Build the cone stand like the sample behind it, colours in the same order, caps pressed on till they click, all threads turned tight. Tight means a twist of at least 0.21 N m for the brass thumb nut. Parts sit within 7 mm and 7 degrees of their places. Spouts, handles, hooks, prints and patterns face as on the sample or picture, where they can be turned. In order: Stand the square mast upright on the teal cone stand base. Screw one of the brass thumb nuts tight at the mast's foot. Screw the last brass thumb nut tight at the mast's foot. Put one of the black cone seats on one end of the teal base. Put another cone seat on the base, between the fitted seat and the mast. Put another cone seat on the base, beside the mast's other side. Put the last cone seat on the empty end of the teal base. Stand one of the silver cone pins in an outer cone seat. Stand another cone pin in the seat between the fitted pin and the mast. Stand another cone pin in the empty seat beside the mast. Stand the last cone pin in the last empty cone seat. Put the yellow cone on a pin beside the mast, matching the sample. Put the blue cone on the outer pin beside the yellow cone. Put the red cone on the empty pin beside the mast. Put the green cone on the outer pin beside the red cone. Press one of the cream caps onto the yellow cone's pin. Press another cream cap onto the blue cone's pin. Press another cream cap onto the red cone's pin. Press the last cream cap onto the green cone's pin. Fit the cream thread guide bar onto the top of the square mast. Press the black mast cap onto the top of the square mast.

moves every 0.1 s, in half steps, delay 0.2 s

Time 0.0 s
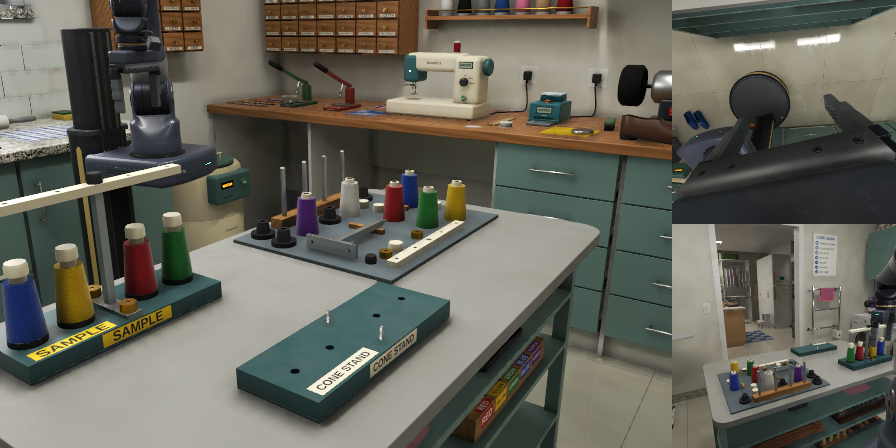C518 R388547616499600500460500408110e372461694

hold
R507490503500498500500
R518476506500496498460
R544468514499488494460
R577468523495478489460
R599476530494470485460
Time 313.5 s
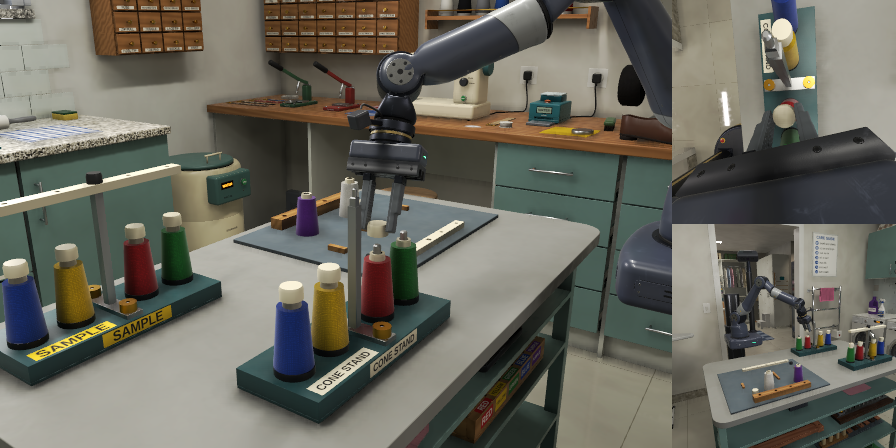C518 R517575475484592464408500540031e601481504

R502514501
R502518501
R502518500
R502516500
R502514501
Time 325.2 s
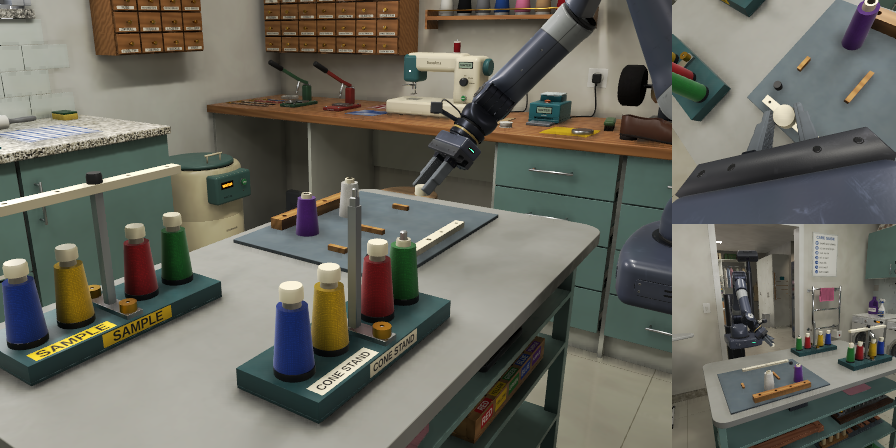C518 R545581556438574474461500592030e623472539

R488468386498470500500
R484468389500472500500
R483470389500472500500
R476472388498474500500
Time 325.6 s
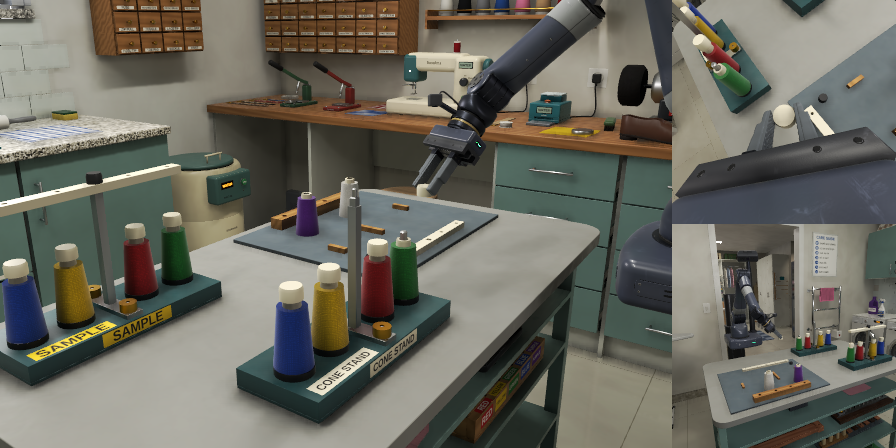C518 R542575534445574462444500583030e624469531

R472474389498476500500
R469478392498478500500
R466484399500480502500
R468496413500484502500
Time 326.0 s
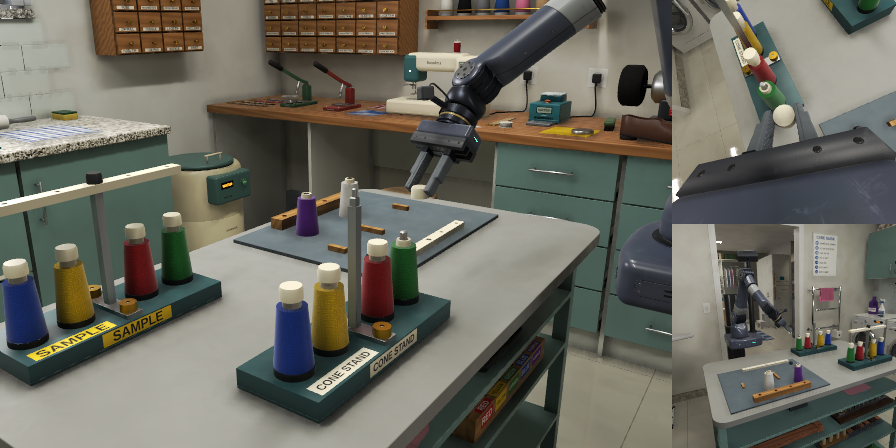C518 R536570509453574452429500570030e623467522

R472506433498490500500
R483518461498496500500
R492526483500498500500
R499522496
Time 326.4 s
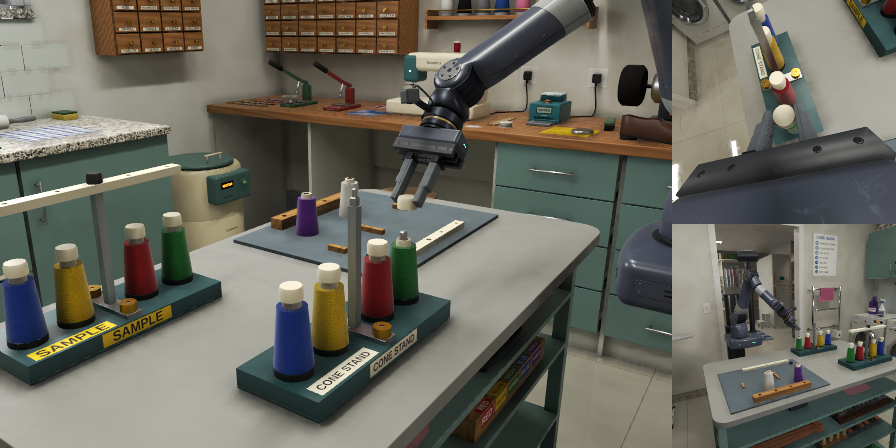C518 R529570492458574447422500562030e617470515

R500514500
R502506501
R502502501
hold
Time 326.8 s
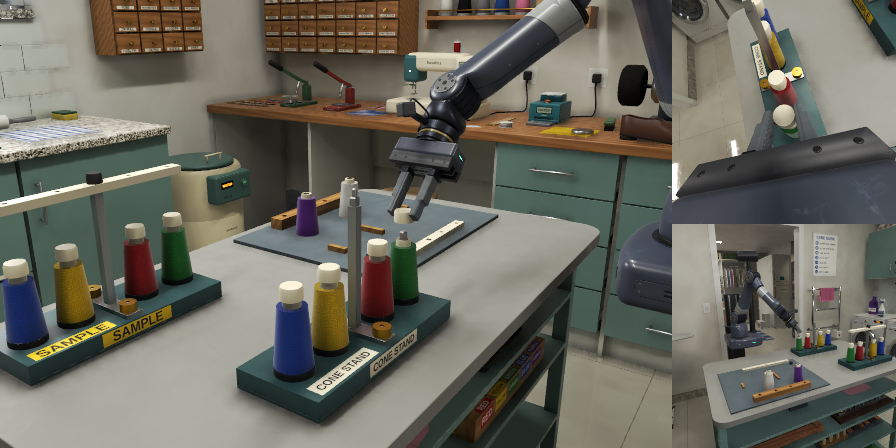C518 R528574490459574447422500562030e613472515

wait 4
R503498503
hold
hold
hold
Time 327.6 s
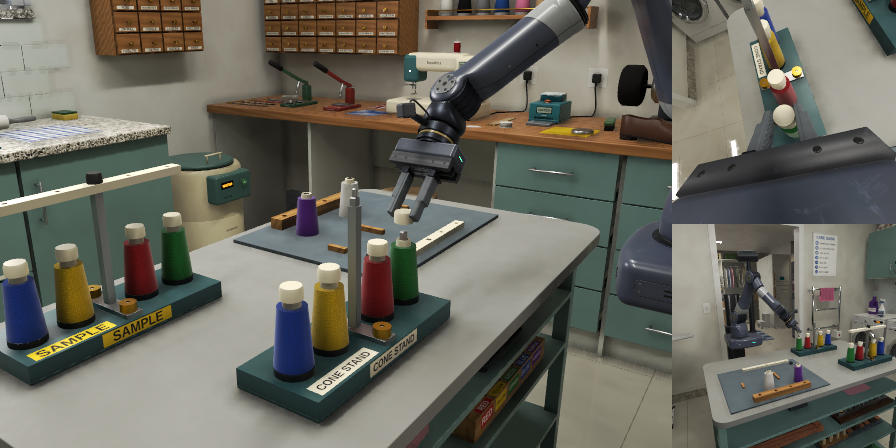C518 R528575491459574447422500562030e613472515

R502508501
R502516501
R502518501
R502516500
R502514500
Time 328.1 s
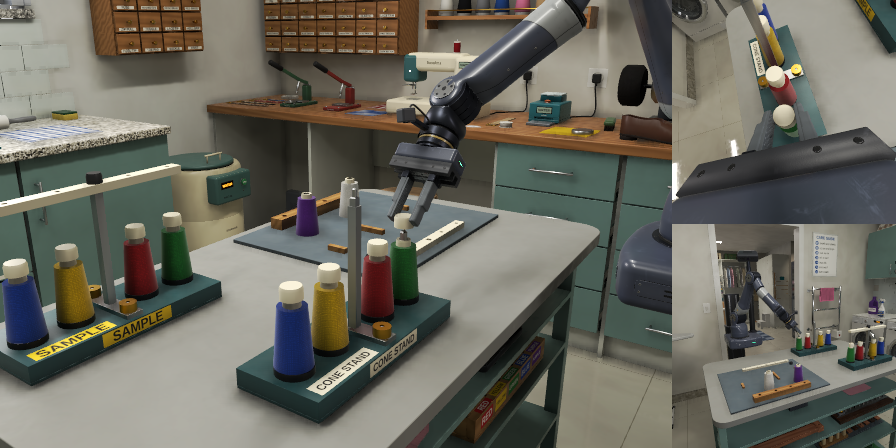C518 R528577491459574447422500562030e612473515

R502514501
R502512501
R502512501
hold
